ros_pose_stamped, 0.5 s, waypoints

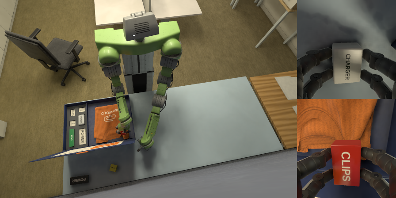R 400 -214 128, 5 -19 -98, 0 98 -19, 35, tips 18 -25 146, 18 26 146, -18 26 146, -18 -25 146. L 519 -57 25, -11 -8 -99, -81 -57 14, 40, tips 18 28 146, 18 -28 147, -18 -28 147, -18 29 147. Base. Camera 755 -95 1459, -41 10 -91, 18 98 2
right_pose: {position: {x: 0.3997, y: -0.2138, z: 0.1277}, orientation: {x: 0.000, y: 0.995, z: -0.096, w: 0.023}}
right_gripper: {position: 0.0352}
right_thumb: {thumb_x: 0.0183, thumb_y: -0.0248, thumb_z: 0.1462}
right_index: {index_x: 0.0184, index_y: 0.0265, index_z: 0.1463}
right_middle: {middle_x: -0.0184, middle_y: 0.0262, middle_z: 0.1463}
right_ring: {ring_x: -0.0184, ring_y: -0.0250, ring_z: 0.1464}
left_pose: {position: {x: 0.5191, y: -0.0569, z: 0.0252}, orientation: {x: 0.886, y: -0.459, z: -0.032, w: 0.061}}
left_gripper: {position: 0.0405}
left_thumb: {thumb_x: 0.0184, thumb_y: 0.0284, thumb_z: 0.1465}
left_index: {index_x: 0.0184, index_y: -0.0281, index_z: 0.1469}
left_middle: {middle_x: -0.0184, middle_y: -0.0280, middle_z: 0.1470}
left_ring: {ring_x: -0.0184, ring_y: 0.0287, ring_z: 0.1471}
base: {forward: 0.0000, left: 0.0000, turn_left: 0.000}

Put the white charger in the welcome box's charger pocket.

right_pose: {position: {x: 0.3998, y: -0.2138, z: 0.1278}, orientation: {x: 0.000, y: 0.995, z: -0.096, w: 0.023}}
right_gripper: {position: 0.0205}
right_thumb: {thumb_x: 0.0183, thumb_y: -0.0141, thumb_z: 0.1429}
right_index: {index_x: 0.0184, index_y: 0.0094, index_z: 0.1408}
right_middle: {middle_x: -0.0184, middle_y: 0.0093, middle_z: 0.1409}
right_ring: {ring_x: -0.0184, ring_y: -0.0082, ring_z: 0.1412}
left_pose: {position: {x: 0.5204, y: -0.0562, z: 0.0309}, orientation: {x: 0.886, y: -0.459, z: -0.033, w: 0.062}}
left_gripper: {position: 0.0224}
left_thumb: {thumb_x: 0.0184, thumb_y: 0.0163, thumb_z: 0.1434}
left_index: {index_x: 0.0184, index_y: -0.0106, index_z: 0.1417}
left_middle: {middle_x: -0.0184, middle_y: -0.0099, middle_z: 0.1414}
left_ring: {ring_x: -0.0184, ring_y: 0.0104, ring_z: 0.1419}
base: {forward: -0.0001, left: -0.0001, turn_left: 0.000}
